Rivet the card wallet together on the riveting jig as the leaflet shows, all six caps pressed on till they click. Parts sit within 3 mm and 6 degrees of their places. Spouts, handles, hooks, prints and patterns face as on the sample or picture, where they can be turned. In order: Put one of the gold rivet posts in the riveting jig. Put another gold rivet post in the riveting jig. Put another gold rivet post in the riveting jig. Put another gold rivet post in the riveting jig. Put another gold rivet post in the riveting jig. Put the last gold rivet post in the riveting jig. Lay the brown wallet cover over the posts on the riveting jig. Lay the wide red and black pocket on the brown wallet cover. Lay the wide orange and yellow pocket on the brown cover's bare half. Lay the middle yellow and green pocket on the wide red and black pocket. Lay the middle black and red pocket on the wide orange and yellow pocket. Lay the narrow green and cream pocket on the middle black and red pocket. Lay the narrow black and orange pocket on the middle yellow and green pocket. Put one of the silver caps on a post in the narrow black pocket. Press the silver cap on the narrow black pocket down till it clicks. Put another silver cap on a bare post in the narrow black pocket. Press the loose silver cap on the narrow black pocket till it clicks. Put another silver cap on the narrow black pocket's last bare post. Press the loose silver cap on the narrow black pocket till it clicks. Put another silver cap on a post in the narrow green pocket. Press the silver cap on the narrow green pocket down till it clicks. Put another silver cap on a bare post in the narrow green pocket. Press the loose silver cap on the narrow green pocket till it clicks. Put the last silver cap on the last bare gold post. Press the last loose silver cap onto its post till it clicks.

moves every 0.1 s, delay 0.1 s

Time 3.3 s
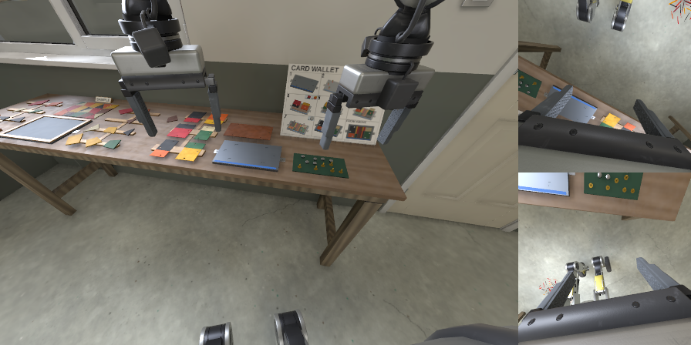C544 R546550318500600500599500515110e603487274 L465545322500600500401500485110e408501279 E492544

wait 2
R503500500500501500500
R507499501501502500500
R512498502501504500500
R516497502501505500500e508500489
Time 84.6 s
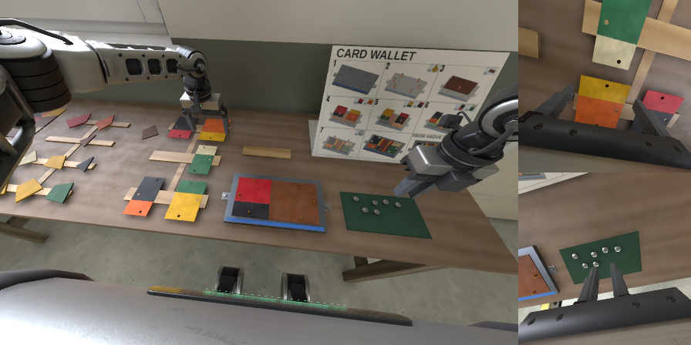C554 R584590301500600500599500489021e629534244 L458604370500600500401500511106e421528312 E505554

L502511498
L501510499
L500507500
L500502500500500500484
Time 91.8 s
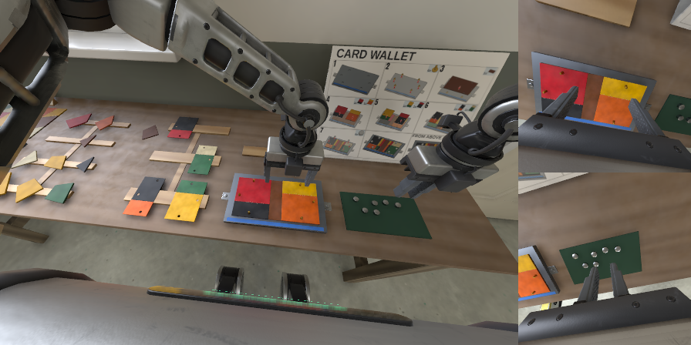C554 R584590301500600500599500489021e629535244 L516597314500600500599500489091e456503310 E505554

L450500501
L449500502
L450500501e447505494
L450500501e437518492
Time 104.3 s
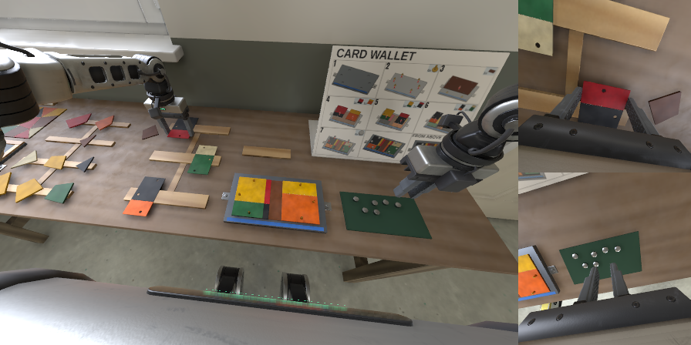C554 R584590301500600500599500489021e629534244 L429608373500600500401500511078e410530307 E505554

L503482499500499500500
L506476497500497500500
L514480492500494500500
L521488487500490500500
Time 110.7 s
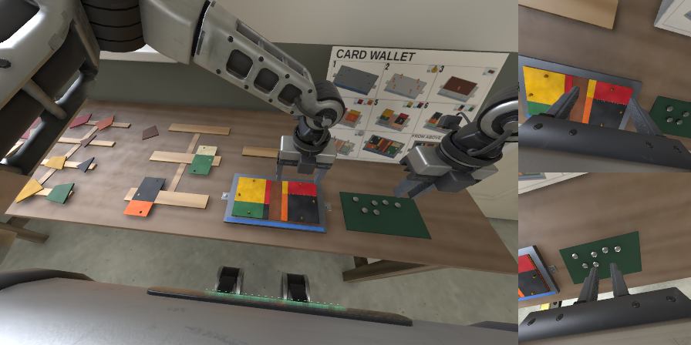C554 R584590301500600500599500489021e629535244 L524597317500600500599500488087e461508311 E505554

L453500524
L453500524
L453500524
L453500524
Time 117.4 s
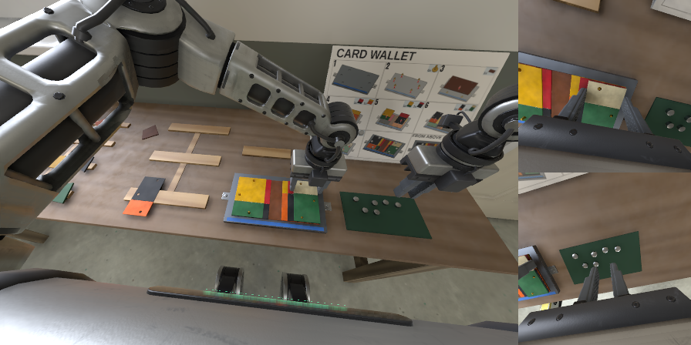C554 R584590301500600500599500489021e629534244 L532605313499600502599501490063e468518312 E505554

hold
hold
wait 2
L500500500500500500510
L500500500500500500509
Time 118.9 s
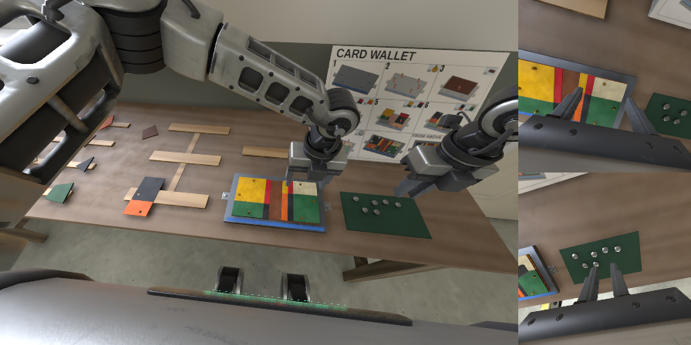C554 R584590301500600500599500489021e629534244 L529598313499600502599501490076e464514312 E505554

L457499503
L452500503
L451500503e455490498
L450500502499501500500e455491495
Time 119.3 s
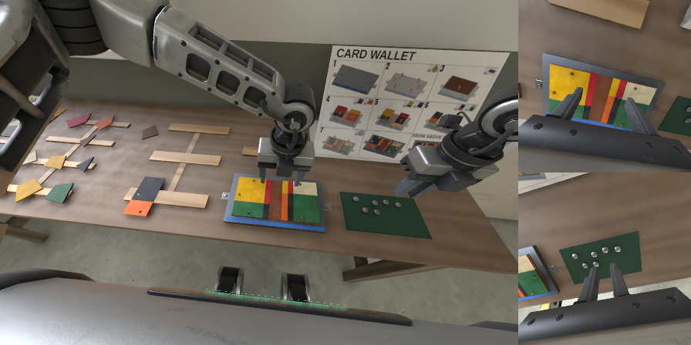C554 R584590301500600500599500489021e629534244 L511597314499600502599501490076e447510313 E505554

L450500502e453493492
L449500503
L450500503
L450500503
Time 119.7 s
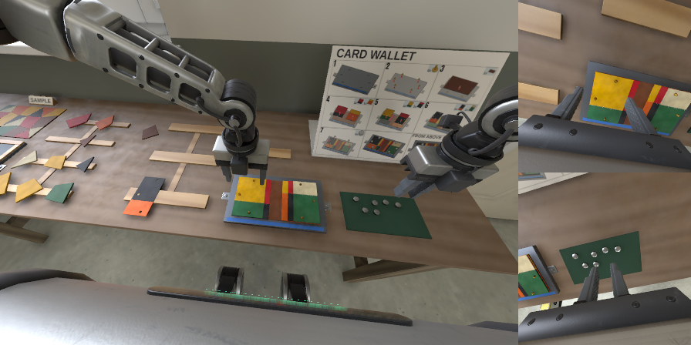C554 R584590301500600500599500489021e629534244 L486597315500600501599500489076e421507308 E505554

L450500503499500500500e450511479
L450500503e446520474
L449501503e449519469
L450501503e453521465
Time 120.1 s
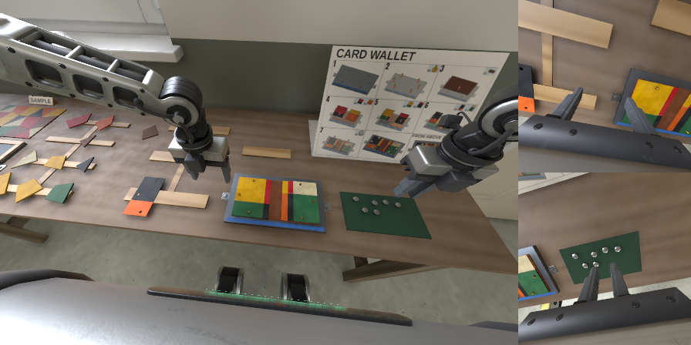C554 R584590301500600500599500489021e629535244 L467597316500600500599500489076e403511300 E505554

L450500503e459519462
L449500503e466516461
L450500503e469518459
L453501502
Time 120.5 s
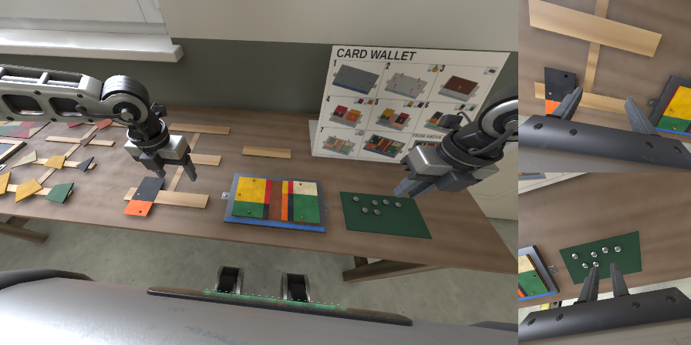C554 R584590301500600500599500489021e630534244 L444597318500600500599500489076e385519283 E505554

L457501503
L466504503
L477512501
L487515501
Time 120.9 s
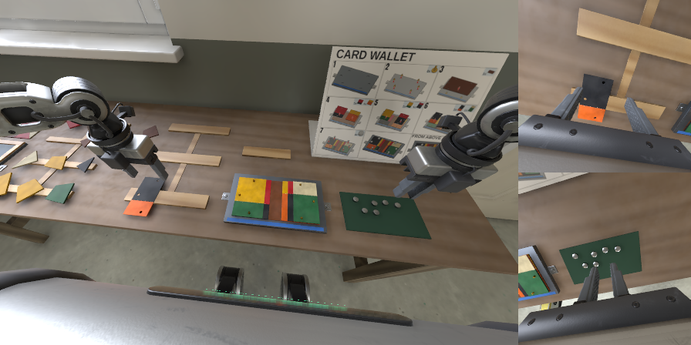C554 R582587296500600500599500489021e627531240 L423594314500600500599500489076e374522264 E505554

L495513501
L499509500
L500504500
hold
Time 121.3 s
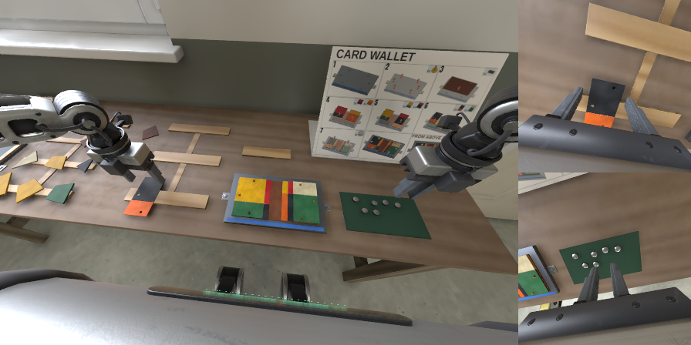C554 R584590301500600500599500489021e629535244 L422604319500600500599500489076e376527268 E505554

hold
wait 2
L501505499
L502510498
L502511498
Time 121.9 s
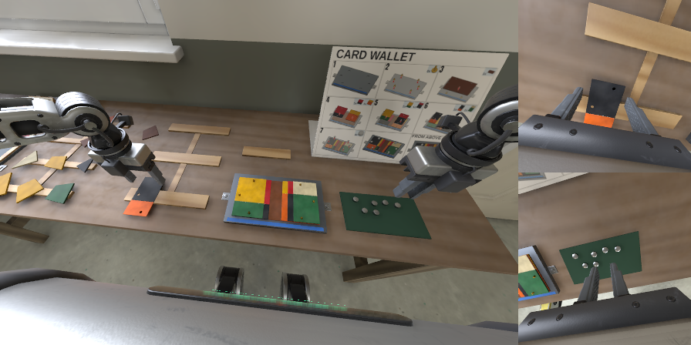C554 R582587296500600500599500489021e627531240 L420601314500600500599500489076e373523264 E505554

L501509500
L500506500
hold
hold
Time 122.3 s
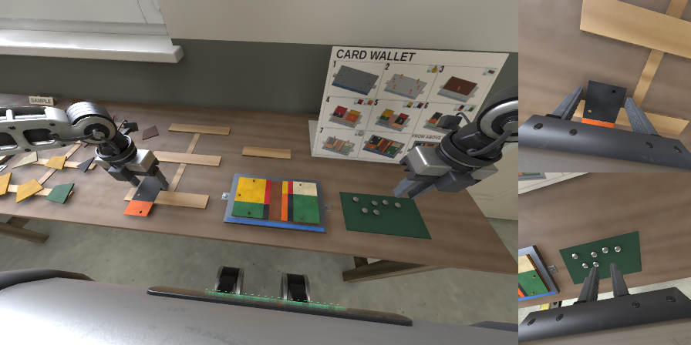C554 R584590301500600500599500489021e629535244 L423609318500600500599500489076e376528269 E505554

L500500500500500500484
hold
hold
hold
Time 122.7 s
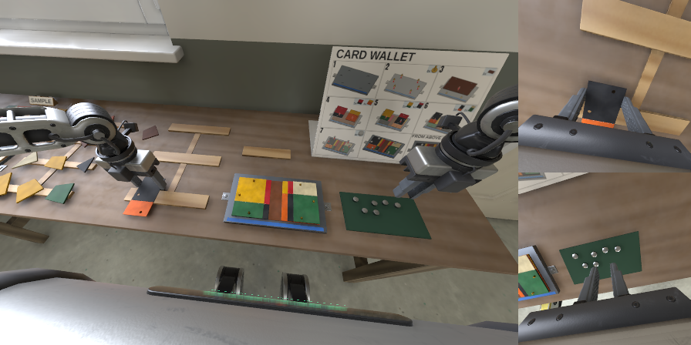C554 R584590301500600500599500489021e629535244 L423609318500600500599500489063e376528269 E505554

L500499500
L500495500500499500495
L501489500
L504481500
L508476500
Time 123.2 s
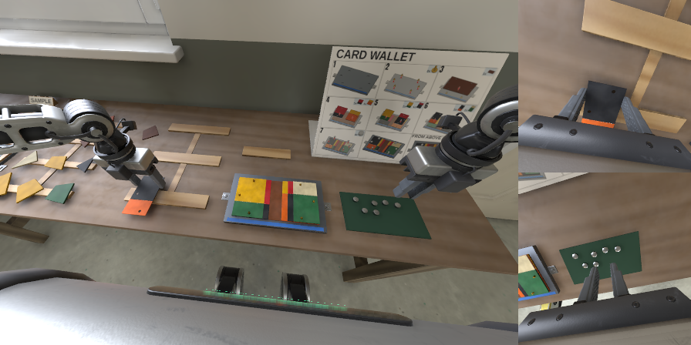C554 R584590301500600500599500489021e629535244 L423606318500600500599500490063e376527268 E505554

L518480500
L529488500
L540495499
L548499498
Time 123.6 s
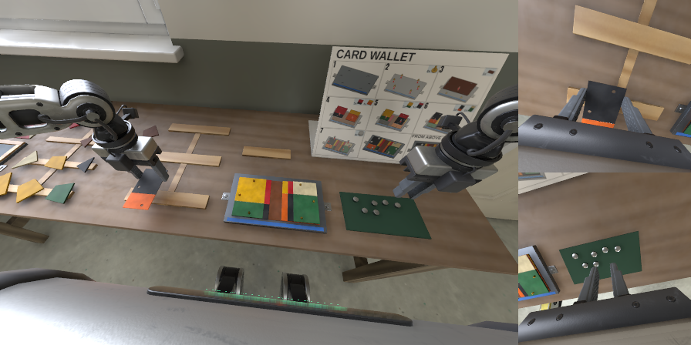C554 R582587296500600500599500489021e627531240 L428594314500600501599500490063e375521268 E505554

L553500499
L554500499
L553500499
L552500499e540494537
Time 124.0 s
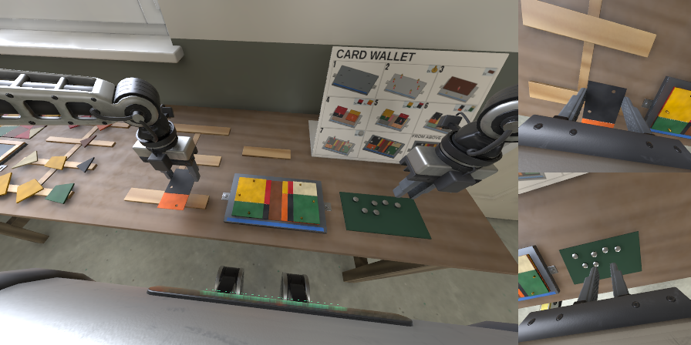C554 R584590301500600500599500489021e629535244 L453598318499600500599501490063e390523290 E505554

L553500499
L553500499
L550500499
L544501499
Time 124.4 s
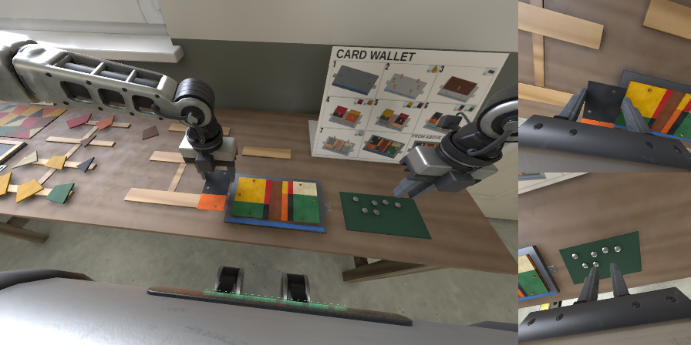C554 R584590301500600500599500489021e629535244 L477598317499600500599501490063e409521306 E505554

L534505499500501499500
L523509499e523503508
L512510500
L505510500
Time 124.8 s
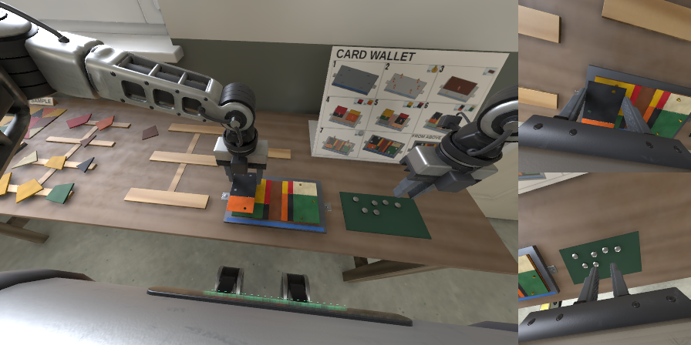C554 R584590301500600500599500489021e629535244 L492600317500600500599500489063e424523312 E505554

L501507500
hold
hold
hold
hold
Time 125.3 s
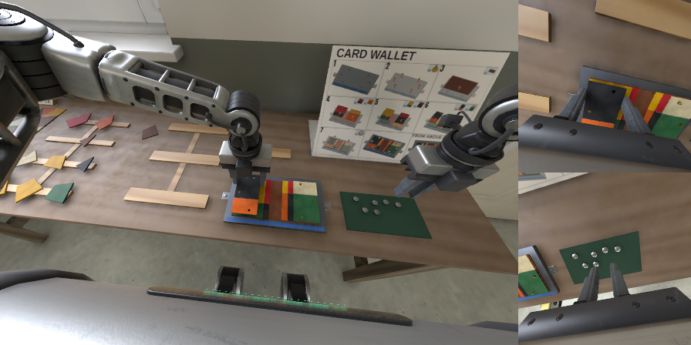C554 R584590301500600500599500489021e629534244 L494602317500600500599500489063e425524313 E505554

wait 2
L500502500500500501500
L500504500
L500504500500501501500
L500504500
L500504500
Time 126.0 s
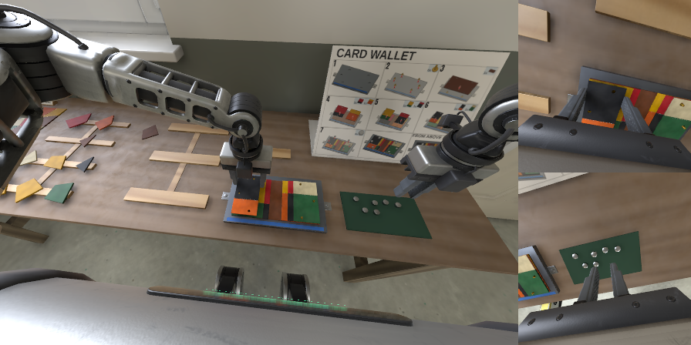C554 R584590301500600500599500489021e629534244 L494604317499600500599501489063e426525313 E505554

L500503500
hold
hold
hold
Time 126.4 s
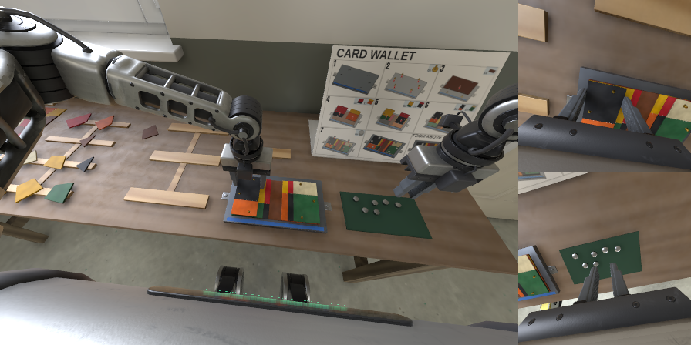C554 R584590301500600500599500489021e629534244 L494605317499600500599501488063e427525313 E505554

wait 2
R496500501 L500500500500500500510
R490500504 L500500500500500500509
R480500508 L500496500
R473501511 L500490500
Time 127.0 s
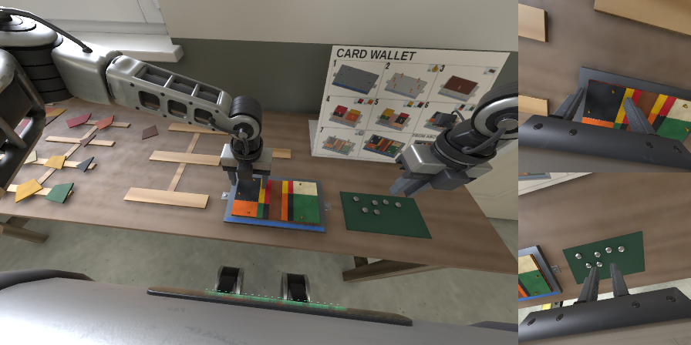C554 R581590302500600500599500489021e629535246 L494605317499600500599501488072e427525314 E505554

R470507511 L499480500
R472515510 L497472499
R480522508 L491466499
R489526505 L483464498
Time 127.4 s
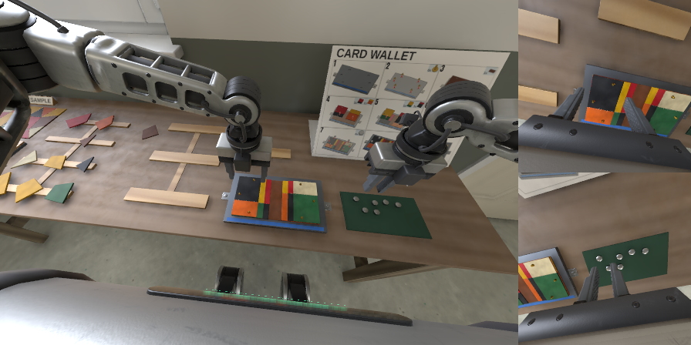C554 R569595306500600500599500489021e625540259 L493595316499600500599501488072e425521313 E505554

R495521501 L473470496
R498513500 L464478495
R499506500 L457488494
R500502500 L453495493e456499472
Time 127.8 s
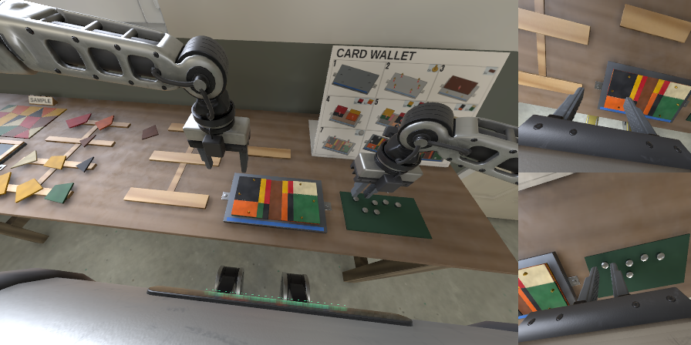C554 R567603307500600500599500489021e623544262 L479583315499600500599501488072e412515306 E505554

L451499493e458502468
L451500493e459506464
L451500493
L453500493
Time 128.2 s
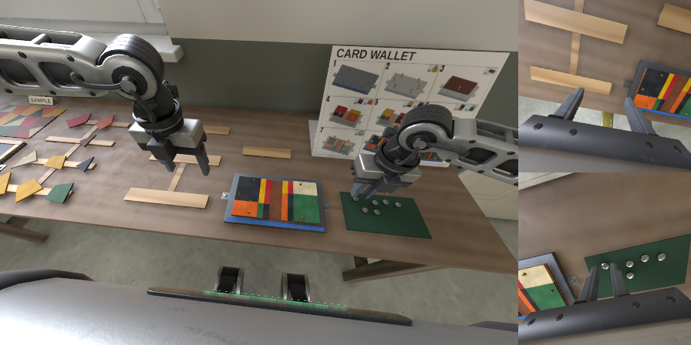C554 R567603307500600500599500489021e623544262 L458582312499600500599501488072e392516292 E505554

L460501494
L467500496
L477500497
L487500498
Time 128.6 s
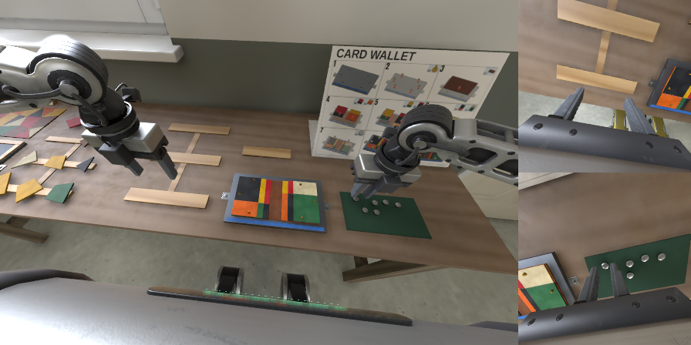C554 R567603307500600500599500489021e623544262 L441582309499600500599501488072e379522275 E505554

L494500500
hold
hold
hold
R500502500
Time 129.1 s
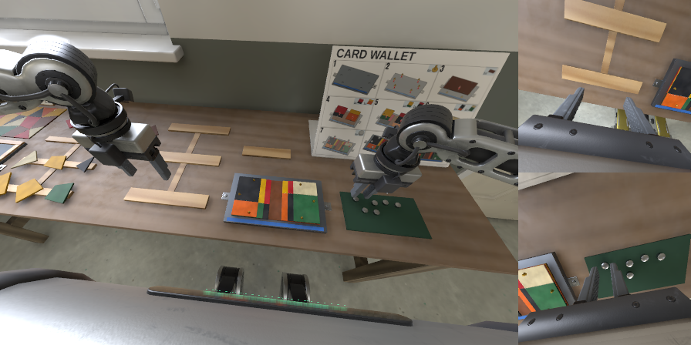C554 R567603307500600500599500489021e623544262 L439582309499600500599501488072e378523271 E505554

R500506500
R500510500
R500511500
R500509500
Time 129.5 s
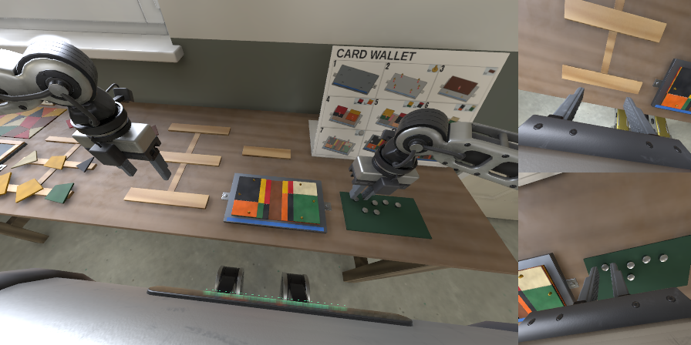C554 R567605307500600500599500489021e623545262 L439582309499600500599501488072e378523272 E505554

R500507500
hold
hold
R500500501500500500479
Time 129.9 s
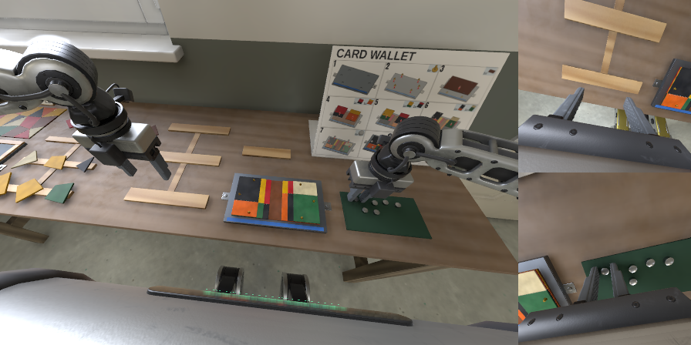C554 R567608307500600500599500489021e622546261 L439582309499600500599501488072e378523272 E505554

hold
hold
hold
R500499500
R500494500
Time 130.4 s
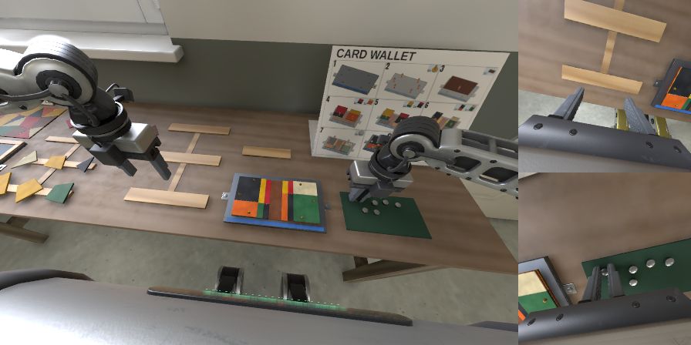C554 R567608307500600500599500489013e622546262 L439582309499600500599501488072e378523272 E505554

R500488500
R496481500
R491476501e498490509
R481478504
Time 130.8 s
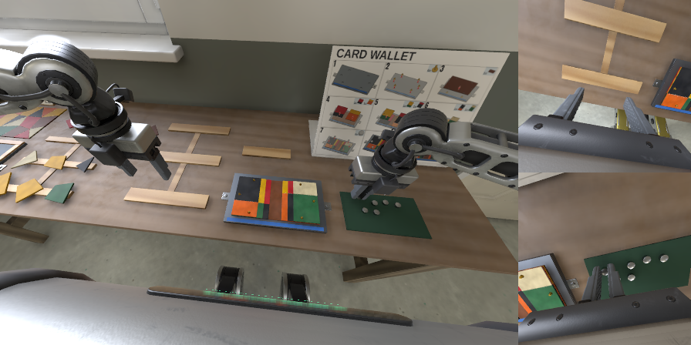C554 R566603307500600500599500489013e622544262 L439582309499600500599501488072e378523272 E505554

R471485506
R460494508 L500500500
R452499509
R448500510
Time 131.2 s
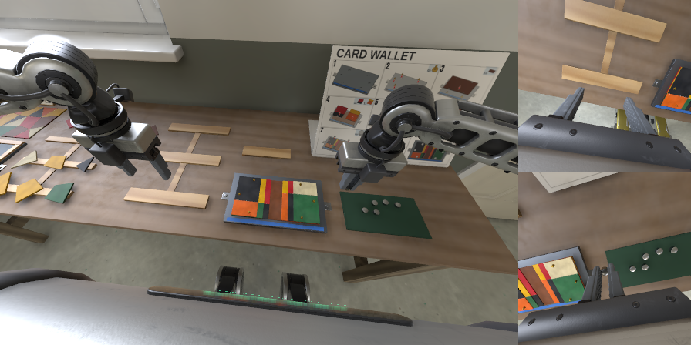C554 R554596310500600500599500489013e616544273 L439582309499600500599501488072e378523272 E505554

R448500510
R448500510
R448500510
R447500510
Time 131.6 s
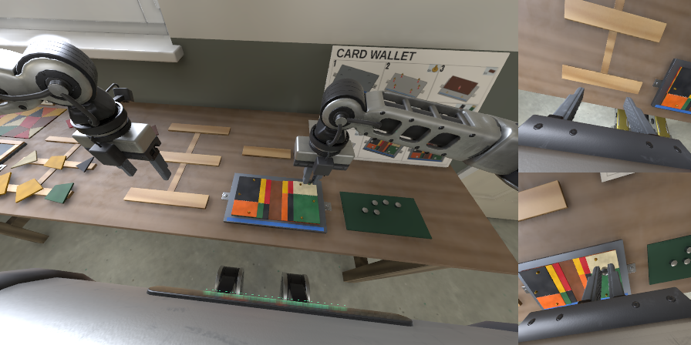C554 R531596314500600500599500489013e598547290 L439582309499600500599501488072e378523272 E505554

R448500510
R452500509
R456501508
R466505507
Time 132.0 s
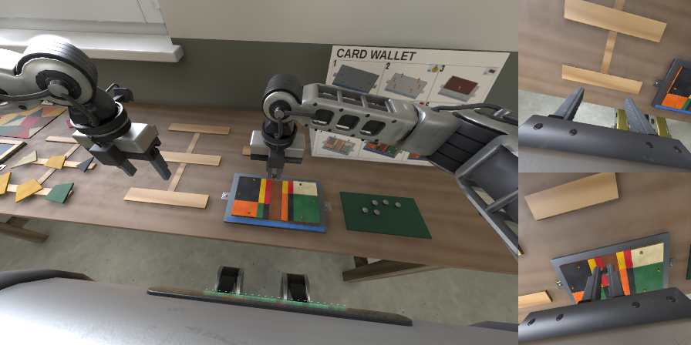C554 R508597318500600499599500489013e577548300 L439582309499600500599501488072e378523272 E505554

R478510505
R489513502
R496512501
R499507500
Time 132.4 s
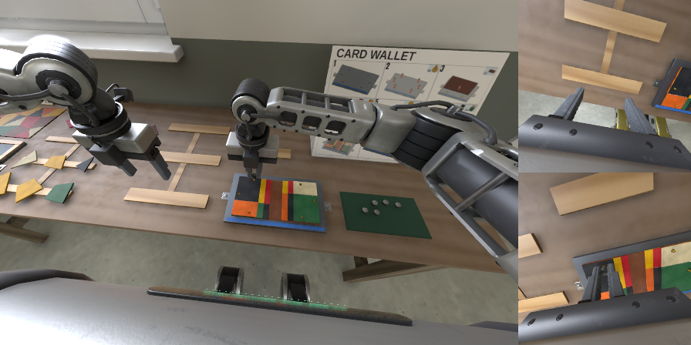C554 R497601321500600500599500489013e566550302 L439582309499600500599501488072e378523272 E505554

hold
hold
R501500500
hold
hold
